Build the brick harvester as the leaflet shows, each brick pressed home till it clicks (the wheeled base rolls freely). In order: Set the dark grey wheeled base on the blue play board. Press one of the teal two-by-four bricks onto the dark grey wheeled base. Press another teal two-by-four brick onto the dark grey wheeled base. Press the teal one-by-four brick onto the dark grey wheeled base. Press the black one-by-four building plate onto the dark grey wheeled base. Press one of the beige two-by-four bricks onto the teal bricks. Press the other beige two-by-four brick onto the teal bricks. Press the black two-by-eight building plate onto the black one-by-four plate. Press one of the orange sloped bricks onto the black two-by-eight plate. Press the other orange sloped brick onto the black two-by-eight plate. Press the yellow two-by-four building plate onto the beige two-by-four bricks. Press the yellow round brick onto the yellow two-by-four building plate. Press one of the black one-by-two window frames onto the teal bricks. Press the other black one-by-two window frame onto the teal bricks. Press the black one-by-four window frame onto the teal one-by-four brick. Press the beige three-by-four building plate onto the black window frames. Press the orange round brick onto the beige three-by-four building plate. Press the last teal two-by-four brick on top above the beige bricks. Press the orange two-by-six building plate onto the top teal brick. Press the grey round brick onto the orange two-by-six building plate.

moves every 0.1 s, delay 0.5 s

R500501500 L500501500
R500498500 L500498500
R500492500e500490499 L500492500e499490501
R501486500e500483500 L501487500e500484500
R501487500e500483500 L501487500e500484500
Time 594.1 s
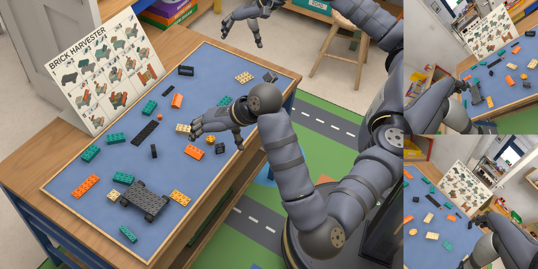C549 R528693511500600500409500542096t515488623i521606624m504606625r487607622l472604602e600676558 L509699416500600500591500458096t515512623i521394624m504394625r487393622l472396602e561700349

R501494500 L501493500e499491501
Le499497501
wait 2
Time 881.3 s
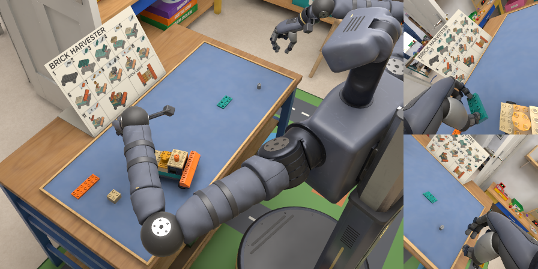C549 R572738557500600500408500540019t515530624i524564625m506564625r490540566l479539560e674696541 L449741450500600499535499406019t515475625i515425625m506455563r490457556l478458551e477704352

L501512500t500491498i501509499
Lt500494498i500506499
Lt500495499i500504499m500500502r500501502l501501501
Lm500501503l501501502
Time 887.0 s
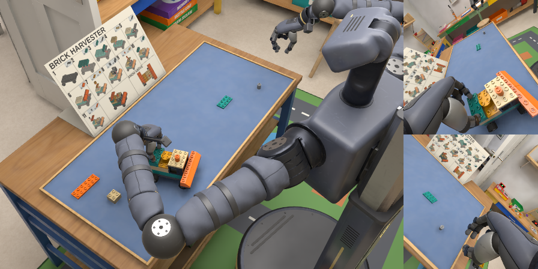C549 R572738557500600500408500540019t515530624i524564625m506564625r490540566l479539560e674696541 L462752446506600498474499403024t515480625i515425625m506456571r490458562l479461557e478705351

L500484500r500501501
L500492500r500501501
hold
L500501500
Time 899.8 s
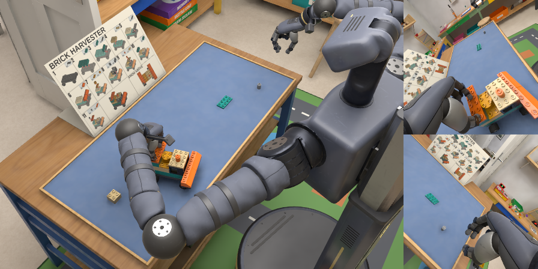C549 R572735553500600500408500540019t515530624i524564625m506564625r490540566l479539560e675695541 L463750447503600498474499403022t515478624i515429625m506455563r490457556l478459551e478704351

R500502498 L500498500i500501500r500500502l500500501
Lt500499500r500500502
L500501500
Lr500501501
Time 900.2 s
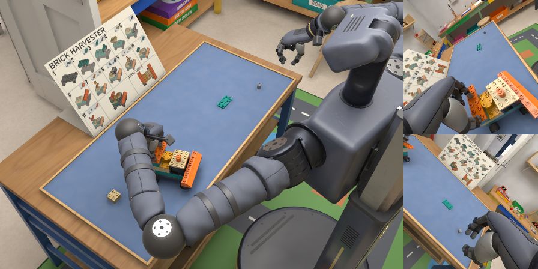C549 R574732530500600501408499540019t515530624i524564625m506564625r490540566l479539560e674694541 L463750447503600498474499403027t515482624i515424625m506457573r490459563l479461558e478705351

R500500502 L500501500
R503497510 L500499500
R507494521 L500496500
R512494537 L501491500
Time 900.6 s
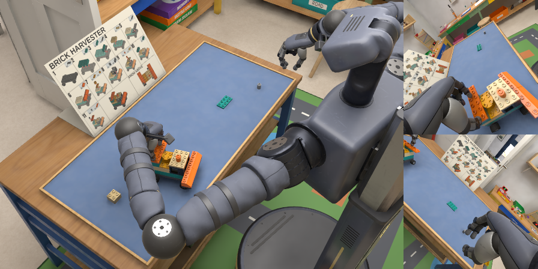C549 R574731526500600500408500540019t515530624i524564625m506564625r490540566l479539560e673693542 L462749447503600498474499403029t515484624i515423625m506457574r490459565l478461559e478704351

R516496551500501500500 L501487500
R519498559 L500486500
R520499561500501500500 L500487501
R519500558 L500493500
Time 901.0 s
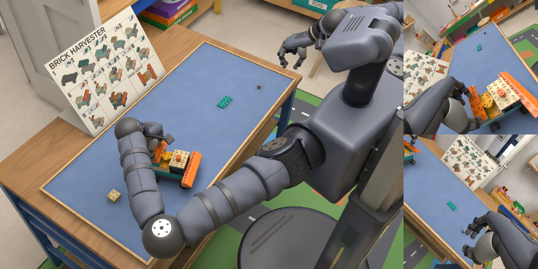C549 R574730527500600500408500540019t515530624i524564625m506564625r490540566l479539560e674693541 L462749447503600498474499403028t515483624i515424626m506457574r490460566l478461560e478704351

R516501551
R510507533501501499500
R505513515 L500501500
R502510505
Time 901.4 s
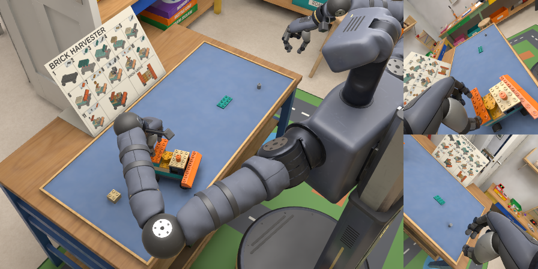C549 R581728548500600500409500541019t515530624i524564625m506564625r490540566l479539560e682696536 L462743447503600498474499403028t515483624i515424626m506457574r490460566l478461560e478704351

R501504501500500500500
hold
hold
hold
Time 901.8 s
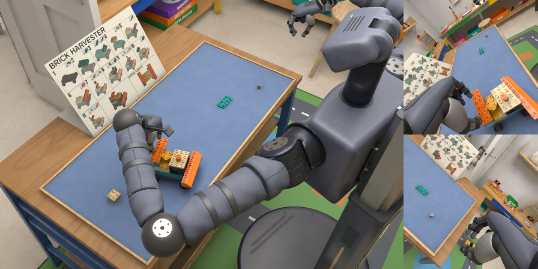C549 R588729570500600499409501542019t515530624i524564625m506564625r490540566l479539560e684697535 L462741447503600498474499403028t515483624i515424626m506457574r490460566l478461560e478704351

Lt500503501i500495501m500500504
Lt499512501i503486501m499495522
Lt500522500i505478500m498472543
Lt500525498i506480499m499448544
Li506484498m500448527
Lt500509498m502463508
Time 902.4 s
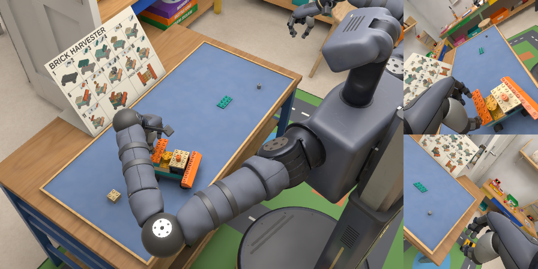C549 R588731571501600499409501542019t515530624i524564625m506564625r490540566l479539560e684697534 L462741447503600498474499403028t515483624i515424626m506457574r490460566l478461560e477704352

Lm502482500
hold
hold
hold
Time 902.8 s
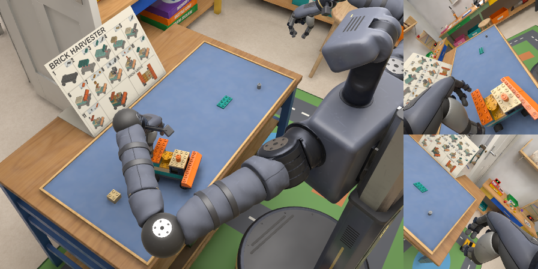C549 R588731571501600500409501542019t515530624i524564625m506564625r490540566l479539560e684697534 L462741447503600498474499403071t515503625i520402626m504432618r490460566l478461560e477704352

hold
L501501501t500497501i500501500m500501500e498496501
L508502509t500487501i500509500m500510500
L518503519500501500500t500484501i500511500m500512500
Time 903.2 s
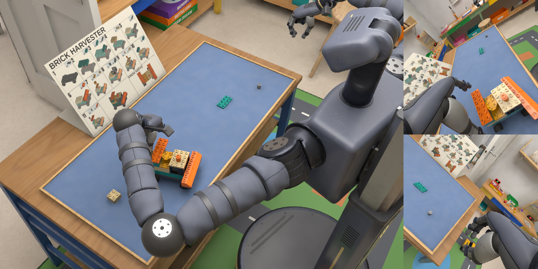C549 R588731571501600500409501542019t515530624i524564625m506564625r490540566l479539560e684697534 L462741447503600498474499403096t515512623i523396625m506394625r490460566l478461560e477704352

L529506531500502500500m500512500
L537507541501502500500t500490499i500509499m500512500
L542507547501502500500t500487500i500512500m500512500
L545507549501502501500t500485500i500513500m500512500
L545507549501503501500t500487500i500512500m500512500
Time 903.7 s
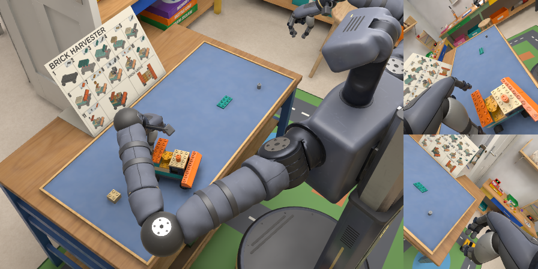C549 R588731571501600500409501542019t515530624i524564625m506564625r490540566l479539560e684697534 L464741449503600498474499403095t515508624i523400626m506396625r490460566l478461560e477703352

L545507549500503500500t500490500i500512500m500512500e490515558
L545507549500502500500t500501500i501500500m500505500
L545507549501502500500t500498500i500502500r500500499l500500499
R500501500 L545508549501503500500t500499500i500503500m500503500r500499500l501500500
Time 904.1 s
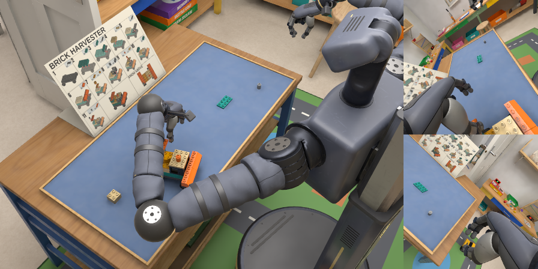C549 R588731571501600500409501542019t515530624i524564625m506564625r490540566l479539560e684697534 L479744466503600498471499404063t515491624i523414625m506413625r490460566l478461560e471711366

L545508549501503501500t500496500i500505500m500505500
L545507549501502501500t500499500i500501500m500501500r500500501
L545507549501502501500t500494499i500502499m500502499r500500499l500500499
L545507548501502500500t500499500i500501500m500501500r499500500l500499500e525499557
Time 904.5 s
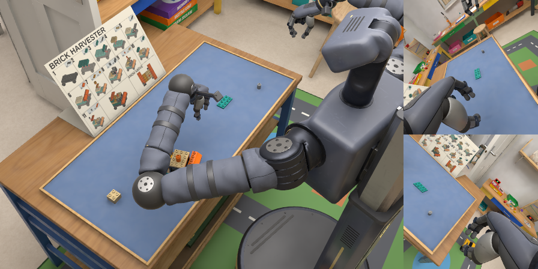C549 R588731571501600500409501542019t515530624i524564625m506564625r490540566l479539560e684697534 L499746488502600498468499405036t515478624i524427625m506426625r490460566l478461560e466719393

L545507548501503500500t500497500i500502500m500503500
L544507549t501495499i500503500m500504499r500500498l500499498
L544509548501502500500t500501500i500501500m500501500r500500501l500501500
L540513545502503501500i500499500m500499500l500501501
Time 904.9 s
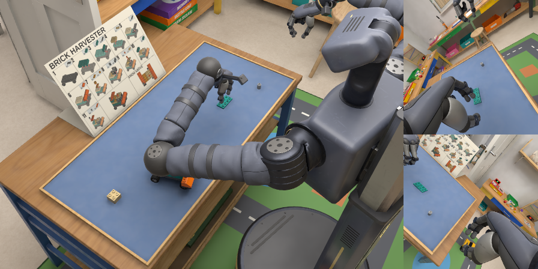C549 R588731571501600500409501542019t515530624i524564625m506564625r490540566l479539560e684697535 L519749510501600499464499407032t515477624i524429625m506429625r490460566l479461560e471724421

L534517538m500498501
L520521522501501500500i500499500
L505522507
L497515500
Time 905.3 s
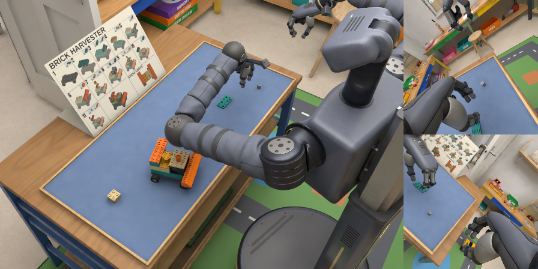C549 R588731571501600500409501542019t515530624i524564625m506564625r490540566l479539560e684697535 L539752531501600499461499408027t515473624i524431625m506432625r490460565l479460559e485724446

L498506499
hold
hold
L498508500
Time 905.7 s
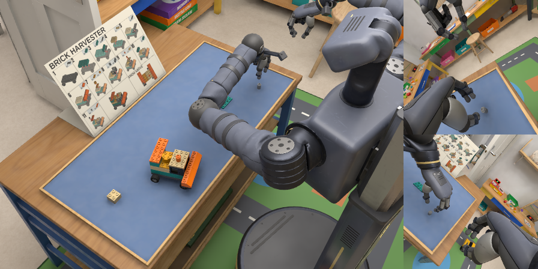C549 R589731571501600500409501542019t515530624i524564625m506564625r490540566l479539560e684697534 L554759547500600499458499409030t515475624i524430625m506431625r490460566l478461560e500725460

L497515500
L498519500e500504498
L499518500
L500516500
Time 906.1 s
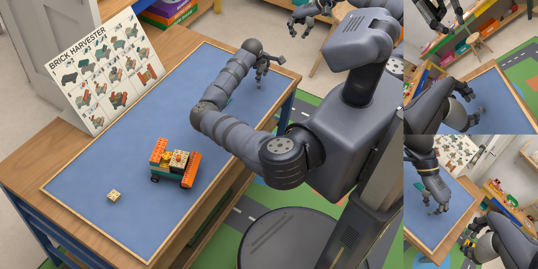C549 R588731571501600500409501542019t515530624i524564625m506564625r490540566l479539560e684697534 L554762547500600500458500409030t515475624i524431625m506430625r490460566l478461560e500727459

L500513500
L500508499
hold
L500501500
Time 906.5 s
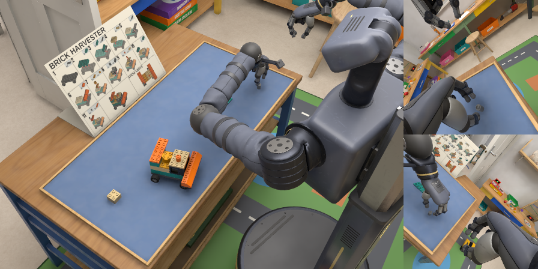C549 R588731571501600500409501542019t515530624i524564625m506564625r490540566l479539560e684697534 L553767548500600500458500409030t515475624i524431625m506430625r490460566l478461560e500729458

hold
Lt500497500i500503500m500504500
Lt500496500i500504500m500505500
Lt500496500i500504500m500505500
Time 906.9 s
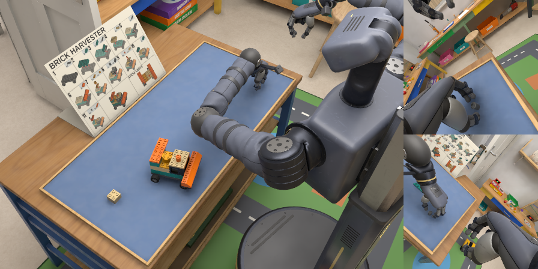C549 R588731571501600499409501542019t515530624i524564625m506564625r490540566l479539560e684697534 L553773547500600500458500409030t515475624i524431625m506430625r490460566l478461560e501731458

Lt500496500i500504500m500505500
Lt500497500i500504500m500505500
Lt500497500i500504500m500505500
Lt500497500i500504500m500505500
Lt500497500i500504500m500505500
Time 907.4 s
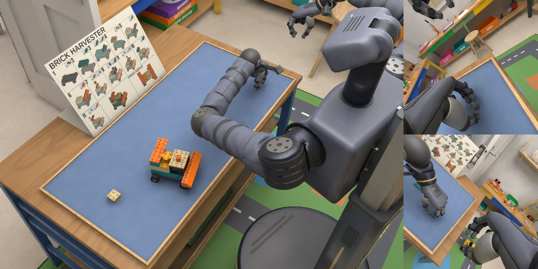C549 R588731571501600499409501542019t515530624i524564625m506564625r490540566l479539560e684697534 L553773548500600500458500409023t515473624i524434625m506434625r490460566l478461560e501731458

Lt500496500i500504500m500505500
Lt500499500i500505500m500506500
Lt500497499i500501499m500502499
Lt501490497i499504498m499504497r500500498l501499498
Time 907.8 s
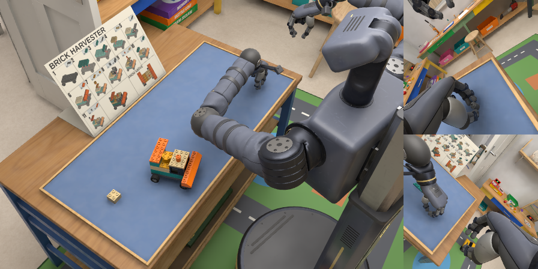C549 R588731571501600500409501542019t515530624i524564625m506564625r490540566l479539560e684697534 L553773548500600500458500409015t515469624i524438625m506440625r490460566l478461560e501731458

Lt502482494i498506497m499506496r500500497l501500497
Lt502482494i498508498m499507496l501500497
Li498509497m500507497r500500497l501500497
Lt501485495i498511497r500500497
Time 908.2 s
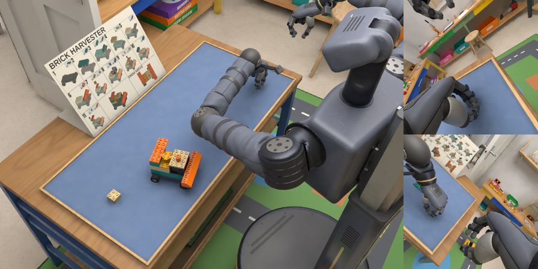C549 R588731571501600500409501542019t515530624i524564625m506564625r490540566l479539560e684697534 L553772548500600500458500409009t515468625i524442626m507445626r490460566l478461560e501731458

Li498513496l501500498
Lr500500497l500500498
hold
L500499500t500484494i497511495r500499497l500500498
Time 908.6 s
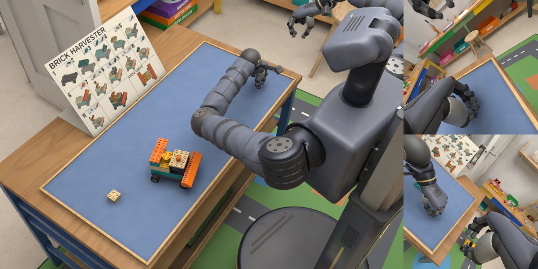C549 R588731571501600500409501542019t515530624i524564625m506564625r490540566l479539560e684697534 L553773548500600500458500409005t516464623i524440626m506447624r490460564l479461557e501731458

L500490500
L499478499r500499498l500499498
L493467493500499500500
L486461484
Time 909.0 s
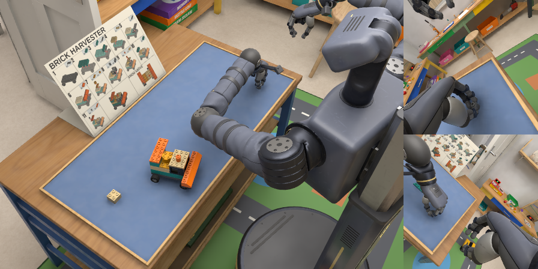C549 R588731571501600500409501542019t515530624i524564625m506564625r490540566l479539560e684697534 L553773548500600500458500409005t516464624i524441626m506447624r490460560l479461554e501731458

L474470471500499500500t500485495i498512496m500505498r500499499l500499499
L463482459499498500500e462494465
L458491454499498500500e461496457
L458494453499498500500r499499499l500499500e464497453
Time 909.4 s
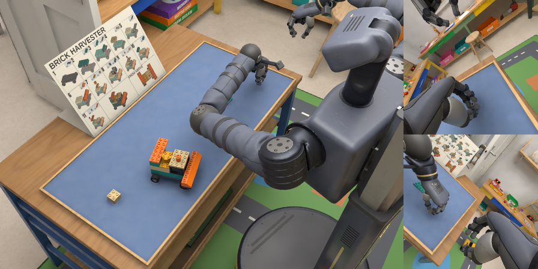C549 R588731571501600499409501542019t515530624i524564625m506564625r490540566l479539560e684697534 L552766547500600500458500409005t516464623i524440625m506447624r490459558l479460552e500729458

L458495453499498500500e468499449
L458496453499498499500e472497447
L457496453499498499500
L457495453499498500500
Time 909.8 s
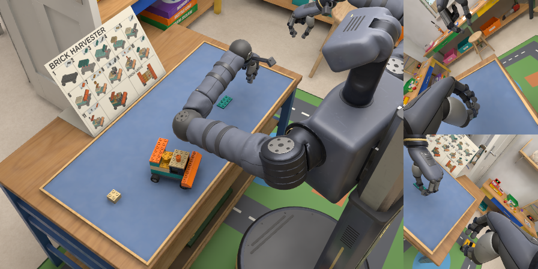C549 R588731571501600499409501542019t515530624i524564625m506564625r490540566l479539560e684697534 L540754533500600500460500408005t516464624i524441625m506447625r490458557l478459551e488725449

L458495453500498500500
L458495453500498500500
L457495453499498500500
L457495454499498500500
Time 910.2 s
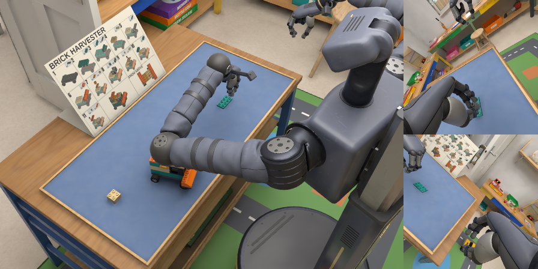C549 R588731571501600499409501542019t515530624i524564625m506564625r490540566l479539560e684697534 L521751512500600500464501407005t516464624i524441625m506447625r489457556l478458551e474724426

L458495454499498500500
L458495454499498500500
L458495454499498500500e511477447
L458495454500497500500
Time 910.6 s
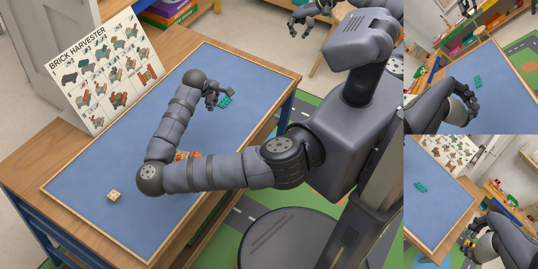C549 R588731571501600499409501542019t515530624i524564625m506564625r490540566l479539560e684697534 L502748491500600501467501406005t516464624i524441625m506447625r489457556l478458551e467721400

L458494454500497500500
L459495454499498500500
L461497457499498500500
L466500463
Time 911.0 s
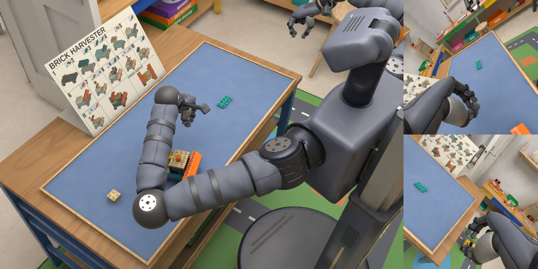C549 R588731571501600499409501542019t515530624i524564625m506564625r490540566l479539560e684697534 L484745471500600500470500405005t516464624i524441625m506447625r489457556l478458551e469715374

L480508478500499500500
L493515492i497513495m500504498
L498512499
hold
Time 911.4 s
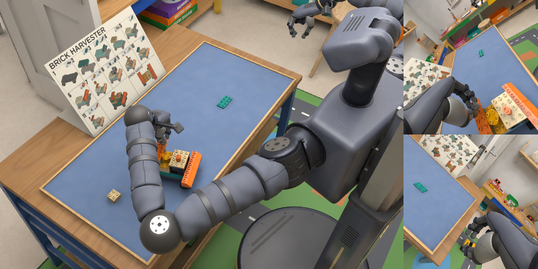C549 R588731571501600499409501542019t515530624i524564625m506564625r490540566l479539560e684697534 L468742453500600500473500404005t516464624i524441625m506447625r489457556l478458551e476704354

hold
hold
hold
L501502496505500498500
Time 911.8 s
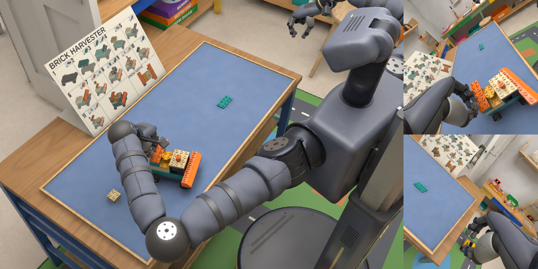C549 R588731571501600500409501542019t515530624i524564625m506564625r490540566l479539560e684697534 L458746442500600500475500403005t516464624i524441625m506447625r489457556l478458551e480700347

L502503492510500496500
L500504491512500496500
L499504494511500497500
L498503497507500498500
L499503499
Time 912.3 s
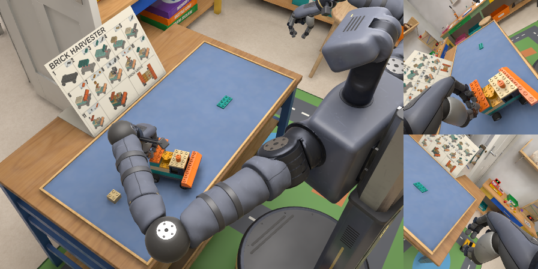C549 R588731571501600500409501542019t515530624i524564625m506564625r490540566l479539560e684697534 L458746442500600501475501403005t516464624i524441625m506447625r489457556l478458551e480700347

L500504500
L501505500
L501504501
L500503502t499485494i498513495m500503499
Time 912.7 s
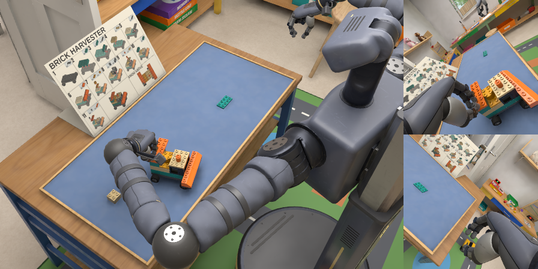C549 R588731571501600500409501542019t515530624i524564625m506564625r490540566l479539560e684697534 L458747440506598517475518405005t516464624i524441625m506447625r489457556l478458551e485695342

L500503503
L501503503
L501503503499500500500
L501502503497500501500
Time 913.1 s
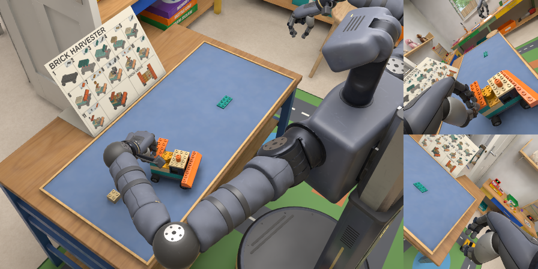C549 R588731571501600500409501542019t515530624i524564625m506564625r490540566l479539560e684697534 L458748440506598518475519405005t516464624i524441625m506447625r489457556l478458551e485695341

L501502503493500502500
L501502503490500503500
L501505503489500503500
L500507502491500503500t502485495
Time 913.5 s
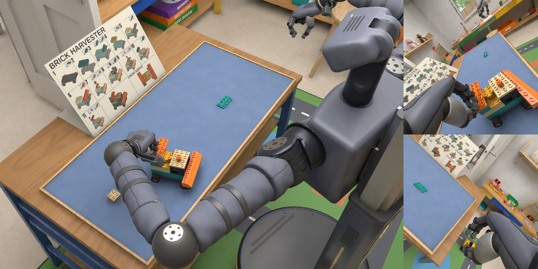C549 R588731571501600500409501542019t515530624i524564625m506564625r490540566l479539560e684697534 L458748441506598518475519405005t514464623i524442625m506446625r489457556l478458551e485695342

L500506500495500502500
L500506500498500500500
hold
L499506499
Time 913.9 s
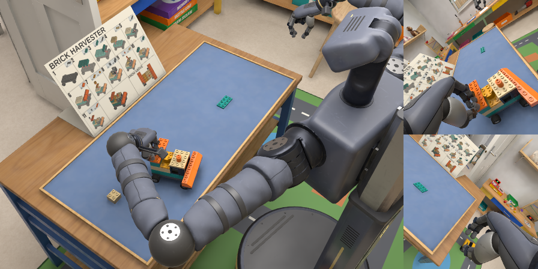C549 R588731571501600500409501542019t515530624i524564625m506564625r490540566l479539560e684697534 L459748441503600507475507404005t514464623i524442625m506446625r489457556l478458551e483698344

L499506498t503484495
hold
hold
L499505499
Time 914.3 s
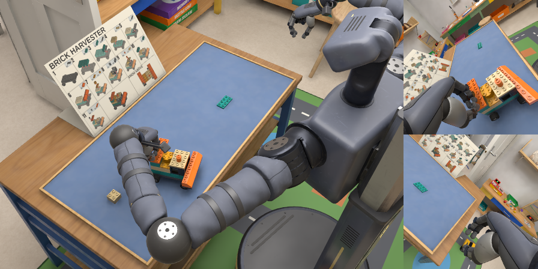C549 R589731571501600500409501542019t515530624i524564625m506564625r490540566l479539560e684697534 L459749442501600500475501403005t514465623i524442625m506447625r489457556l478458551e481700347

L499504499
L500503499
Lt504484494
hold
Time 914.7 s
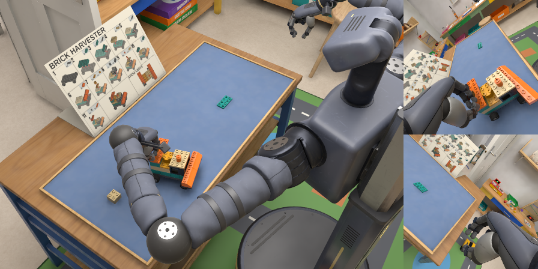C549 R589731571501600500409501542019t515530624i524564625m506564625r490540566l479539560e684697534 L459749442501600501475501403005t514465624i524442625m506447625r489457556l478458551e481700347

L499503500
hold
hold
hold
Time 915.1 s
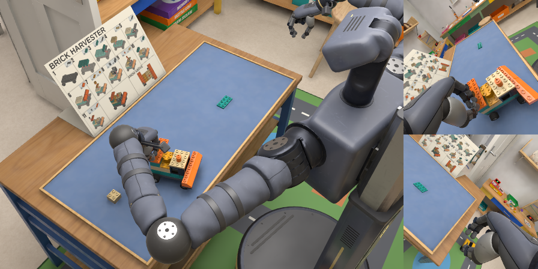C549 R588731571501600500409501542019t515530624i524564625m506564625r490540566l479539560e684697534 L459749441501600500475501403005t514464624i524442625m506446625r489457556l478458551e481700347

hold
Lt503488497i497509497m500503499
L500502499t501496499i499503499m500501500
Lt500501500i500499500m500499500
